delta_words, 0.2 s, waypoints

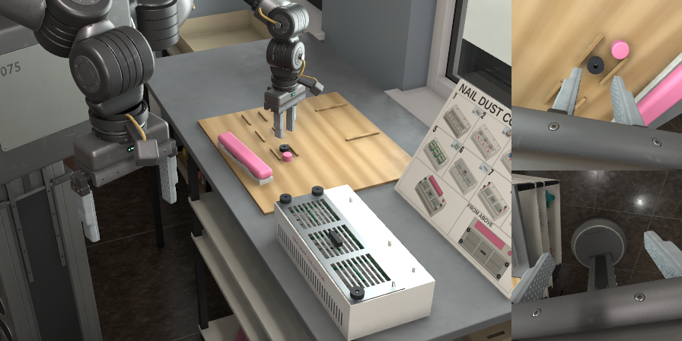R -169 553 765, 0 100 0, -74 0 -68, 110. L 61 913 1608, 0 100 -1, -63 -1 -77, 36. Base. Camera 988, -1 54 84, 100 1 0

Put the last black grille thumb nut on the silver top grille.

R right 1 down 1 near 1 tipaway 0 L left 1 down 1 away 2 tipaway 0 B500500500
